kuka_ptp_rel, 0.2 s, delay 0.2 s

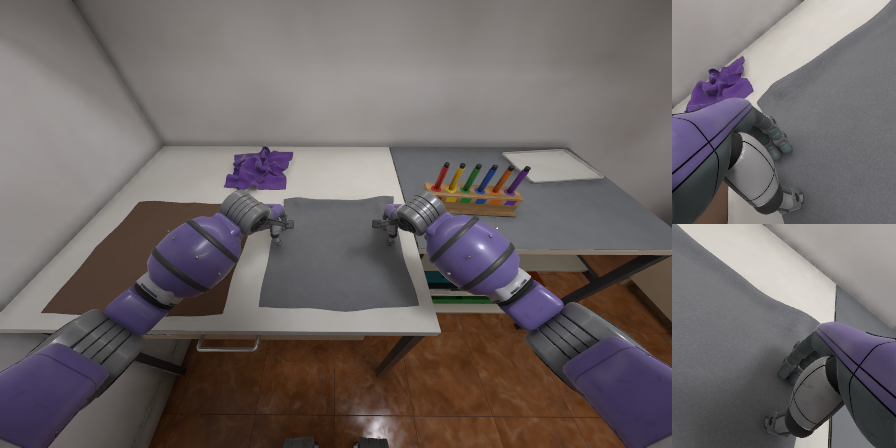R joints 57 30 -44 94 19 -71 43, 570 -152 815, 0 0 -100, 100 -2 0, 40, tips 15 19 125, 21 74 125, 4 74 125, -12 75 122. L joints 55 30 -40 94 20 -71 38, 568 164 817, 0 1 -100, -100 1 0, 40, tips 15 -19 124, 23 -74 125, 6 -74 125, -10 -40 66. Torso joints 446. Base. Head 0 49. Camera 158 0 1328, 66 0 -75, 0 -100 0

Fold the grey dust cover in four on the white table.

R: PTP_REL {A1 -0.13, A2 -0.08, A3 -0.04, A4 -0.26, A5 -0.14, A6 0.30, A7 0.00}
R: GRIP(40.3)
L: PTP_REL {A1 -0.15, A2 -0.03, A3 -0.02, A4 -0.29, A5 -0.09, A6 0.38, A7 -0.04}
L: GRIP(40.5)
